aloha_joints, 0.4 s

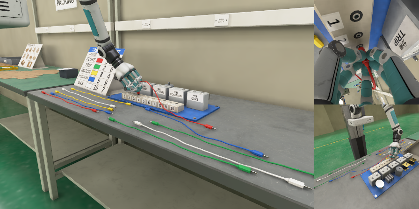R joints -16 70 80 -67 43 134, 692 15 75, 30 -58 -76, 36 -67 65, 7, tips 0 -15 141, 10 -4 147, 6 7 144, -6 8 145, -11 -3 147. Torso joints 852. Camera -80 -672 302, 77 57 -29, 59 -80 2
[-0.277, 1.228, 1.398, -1.176, 0.758, 2.347, 0.05, 0.000, -0.015, 0.141, 0.010, -0.004, 0.147, 0.006, 0.007, 0.144, -0.006, 0.008, 0.145, -0.011, -0.003, 0.147, 0.852]

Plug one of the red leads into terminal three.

[-0.214, 1.198, 1.394, -0.939, 0.632, 2.091, 0.10, 0.000, -0.005, 0.134, -0.025, 0.008, 0.117, -0.012, -0.017, 0.120, 0.013, -0.017, 0.119, 0.024, 0.008, 0.118, 0.851]
